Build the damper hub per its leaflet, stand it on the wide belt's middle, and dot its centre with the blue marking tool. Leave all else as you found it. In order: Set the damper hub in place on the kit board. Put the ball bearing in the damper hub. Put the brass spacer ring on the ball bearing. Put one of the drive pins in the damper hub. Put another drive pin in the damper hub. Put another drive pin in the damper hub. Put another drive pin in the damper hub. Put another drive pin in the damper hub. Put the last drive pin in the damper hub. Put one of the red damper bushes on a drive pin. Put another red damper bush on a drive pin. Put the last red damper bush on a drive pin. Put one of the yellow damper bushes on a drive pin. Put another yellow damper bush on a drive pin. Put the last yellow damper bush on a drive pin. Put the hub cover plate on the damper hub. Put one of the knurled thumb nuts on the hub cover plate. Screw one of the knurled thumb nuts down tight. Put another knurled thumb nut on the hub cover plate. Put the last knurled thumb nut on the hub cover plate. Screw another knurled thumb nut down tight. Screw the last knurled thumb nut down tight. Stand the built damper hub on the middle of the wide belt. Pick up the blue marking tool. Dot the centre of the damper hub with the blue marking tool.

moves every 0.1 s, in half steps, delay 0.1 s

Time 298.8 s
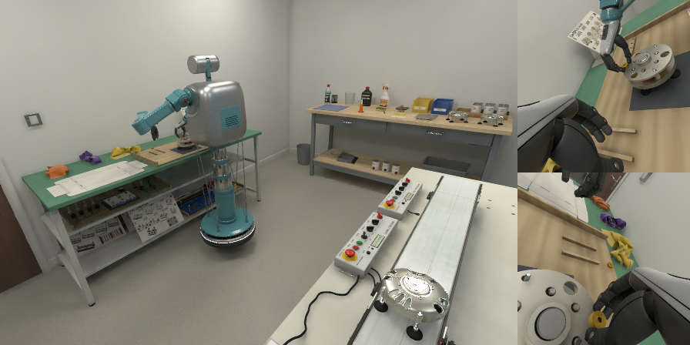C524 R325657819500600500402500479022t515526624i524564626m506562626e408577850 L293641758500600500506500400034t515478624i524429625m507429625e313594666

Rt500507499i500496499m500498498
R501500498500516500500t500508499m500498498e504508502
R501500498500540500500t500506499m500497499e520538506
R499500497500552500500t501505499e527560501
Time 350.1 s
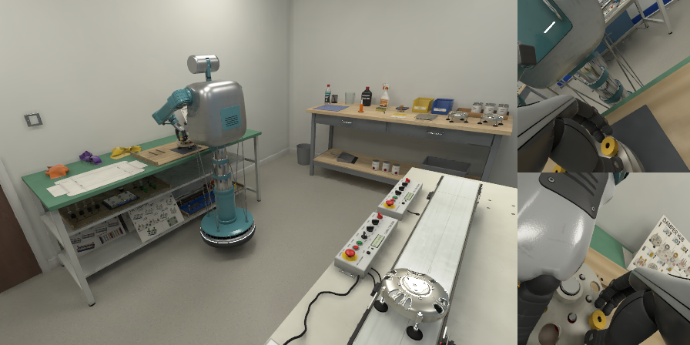C524 R352656813500600500451500587032t515523624i524570625m506570625e431630811 L333656793499600500409499542032t516476624i524429625m506429626e318597739

R500500500500392500500 L501500498500392500500
R501500498500386500500 L499500497501386498500e473530393
R501500498498386499500 L498500499501386498500
R500500500497386501500 L500500500501386498500
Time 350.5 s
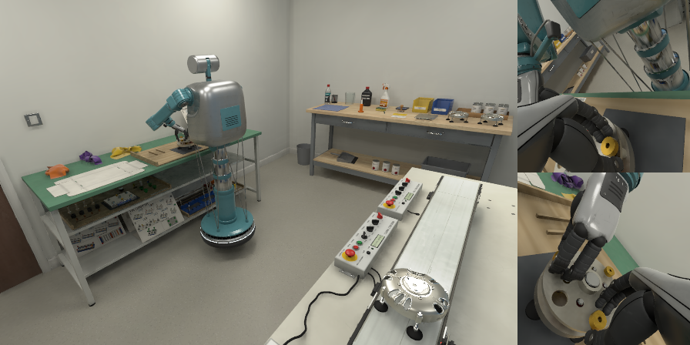C524 R352657813501600501404500528032t515523624i523571625m506570625e441624829 L333657792499600499406499467032t516476625i524429625m506429625e312602721

R501500503497388501500 L500500500503388499500
R501498503497392501500 L500500500503392499500
R499498502498392499500i501500500 L500500500503394499500
R499500502498392499500t500502500i501499500m500500501 L502500501501392498500t500498500i500502500m500500501
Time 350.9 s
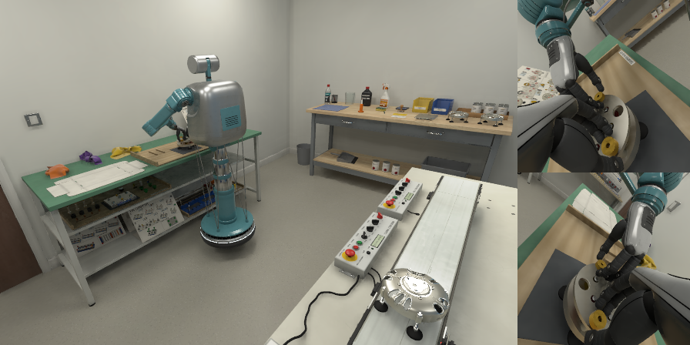C524 R352656813500600501414501450032t515523624i523571625m506569625e442611845 L333656792500600499459499409031t516476625i524429625m506431625e312607702

R497500501496390498500t500506500i500495500m500496501 L502500501500390500500t500494500i500505500m500504501
R498498499496388498500m500495500 L499500502502388501500i500505500m500505500
R499498497498386499500t500505500i500495500m500494500 L499500502502386501500t500494500i500506500m500506500
R498498499500388500500t500505500i500495500m500495500 L500500500499388502500t500499500i500506500m500506500
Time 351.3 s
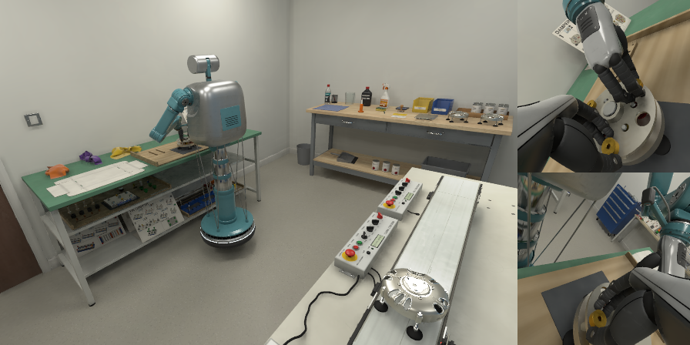C524 R352657813500600500477500403023t515528625i524566625m506565625e426603847 L333657792501600500538500408023t515473625i524434626m506434626e323618699

R500498500500420500500t500499500i500495500m500495500 L502500501499418502500t500499499i500506500m500506500
R500498500498466499500t500501500i500499500m500499500 L502500501i499501499m500506499
R500500500501524498500t500506498i499498499m500498499 L500500500499524502500t501493499i499501500m500502499
R500502500503578499500t501508498 L500502500497578501500t501489498i499503499m500503498
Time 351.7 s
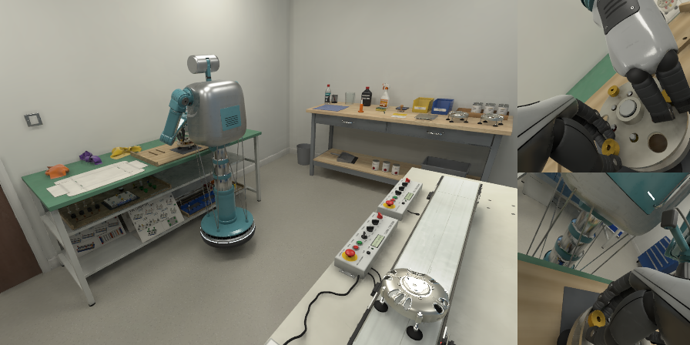C524 R352656813500600499521499402020t515528625i524564626m506562626e412599841 L333656793501600501574500433020t514473625i524438625m506439626e336627706

R502502501500606500500 L503500499499606502500m500502498
R502500501500612500500 L501500498500614500500
R500500500500612500500t502507498i500497499m500497498 L500500500499614497500m500504499
R501500498499610502500m500496498 L500500500499610497500
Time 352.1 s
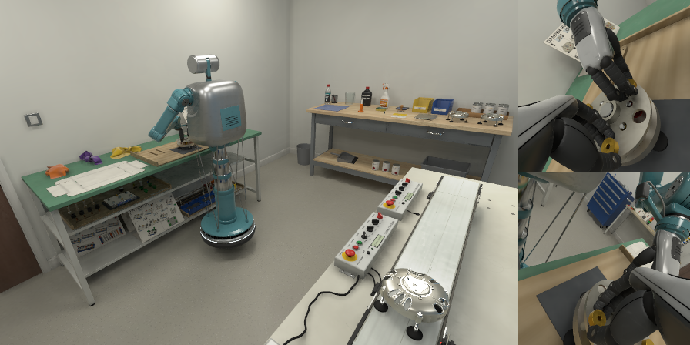C524 R352656813501600501448501414019t514530624i524564625m506563626e429604847 L333657792500600499508499400018t515471625i524437626m506438625e322617698

R501500498499608502500e566544478 L498500499501608498500m500504498
R501500498499608502500 L498500499501608498500
R499500497499610502500 L498500499501610498500
R499500497499612502500 L500500500500612500500
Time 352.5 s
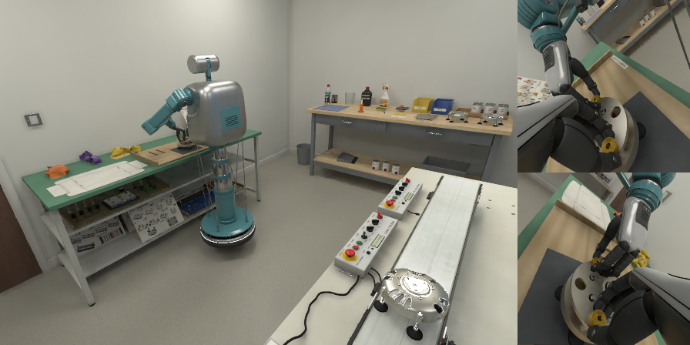C524 R352657813501600500403501477019t514530624i524564625m506563625e442612844 L333657792500600500434499424018t516471625i524437626m507438625e311605704

R498500499502614501500 L500500500498614499500t499493498
R498498499502616501500 L498500499498616499500
R498498499502616501500t501504500i500499500m500498500 L498500499500616500500t499496499i500502499m500502499
R498500499502614501500t500501500i500501500m500501500 L500500500500614500500t501500500i501500500m500501500
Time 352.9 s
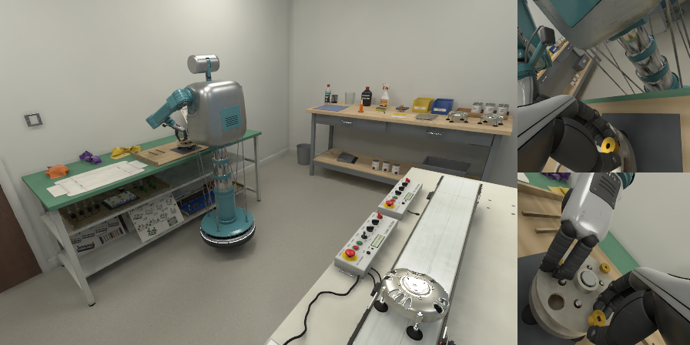C524 R352657813500600499418500557019t514529624i524563625m506562625e440625827 L333657792500600500400500499018t515470625i524437626m507437625e312600724

R498498499503590499500t500499500 L500500500499588502500t501501500i500499500m500499500
R499498497503546499500i500502500m500502500 L500498500499542502500t500502500i500498500m500499500
Rt501498500i500503500m500502500 Lt499502500i499497500m500498500
Rt501498500i500504500m500503500 L498500499t500503500i500497500m500498500
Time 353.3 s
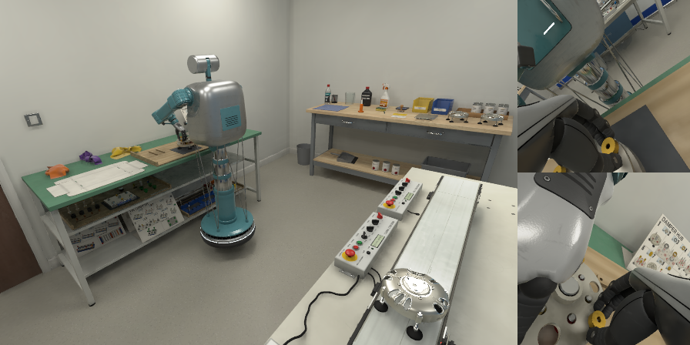C524 R352656813500600500456500590023t514527624i524565625m506564625e431630810 L333656792500600500412500547022t516472625i524435626m507435626e317596739

Rt501496500i500504500m500506500 L499502502500500500500t500505500i500494500m500493499
Lt500504500i500496500m500494500
Ri500502500 L500500500m500497500
hold
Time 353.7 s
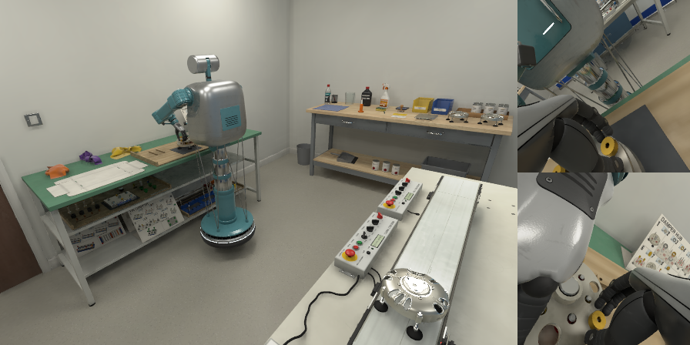C524 R352656813500600501456499590031t515523624i524569625m506570625e430630810 L333657792500600500412500547033t515477625i524430626m507429626e318596739

hold
R500502500
R500502500500498500500 L500500500500498500500
R500502500498462499500e523496537 L500500500500462500500
R500502500498418499500 L502502501500418500500
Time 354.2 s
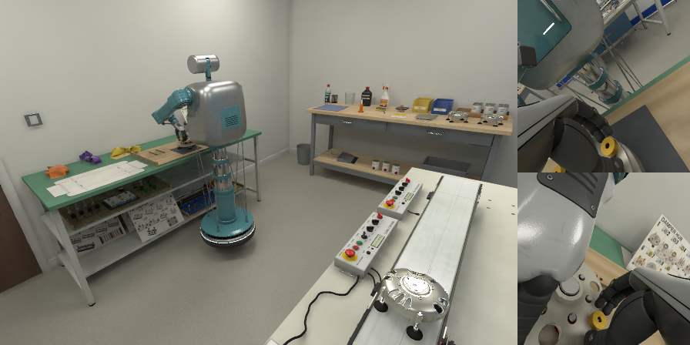C524 R352656813500600501456499590032t515523624i524570625m506570625e430630810 L333656792500600500412500547033t515477625i524430626m507430626e317596739

R500502500500394500500 L500500500500394500500e466526403
R503500499500386500500 L500500500500388500500
R502500501500386500500 L500500500501386498500
R502500501497386501500 L500500500503386499500
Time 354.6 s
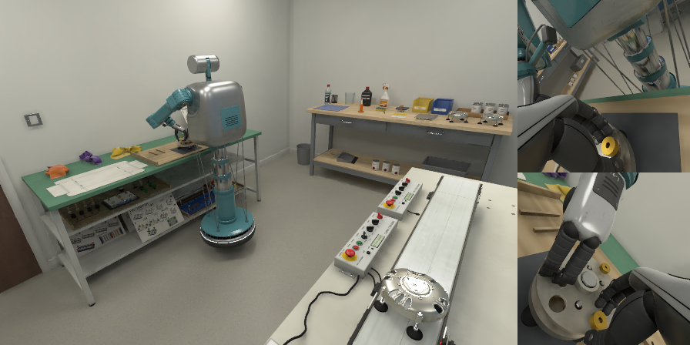C524 R352657813501600501408500540032t515523624i524570625m506570625e441625828 L333657792499600499402499479033t515477625i524430626m507430626e311601722

R502500501497388501500 L498500499503388499500
R501500503497390501500i500500501 L503500499501392498500e515530424
R499500502498392499500 L502500501501392498500e535548442
R499500502498392499500t500501500m500501500 L501500503503392499500t500498500i500502500m500501500
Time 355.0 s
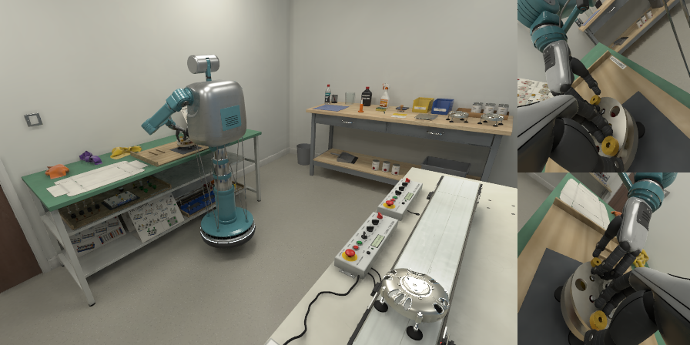C524 R352657813500600501408500460032t515523624i524570625m506569625e442611844 L333656792500600498449499414032t515477625i524430626m507430625e311606703

R497502501498390499500t500506500i500494500m500496501 L499502502502390501500t500493500i500506500m500505500
R499502502498388499500i500493500 L500500500502388501500i500506500
R500502500498386499500t500505500i500493500m500495500 L500500500500386500500t500494500i500507500m500505500
R501502498500386500500t500505500i500498500m500494500 L499500502499386502500t500499500i500507500m500505500
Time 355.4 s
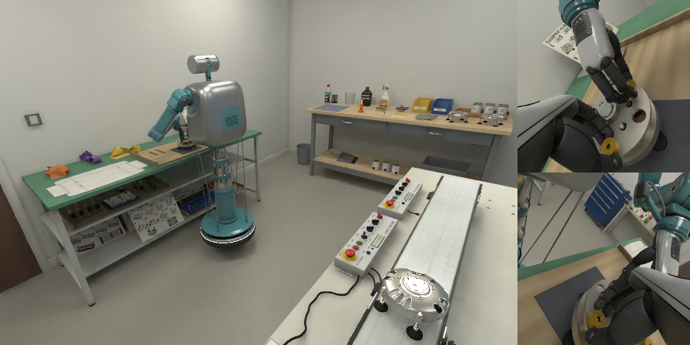C524 R352657813500600500465500406024t515527625i524566626m506566626e427603847 L333657792501600500527500404023t515472625i524435626m507435625e324619698

R500500500500416500500t500499500m500494500 L499500502499414502500i500505500m500505500
R500500500501462498500m500494500 L502500501499460502500i499501499m500506500
R500502500501520498500t499505499i499496499m500499499 L503502499499520502500t501493498i499503499m500501499
R502502501503572499500t500508498i499495499m500499498 L503502499499574502500t501488497i499505498m499502498
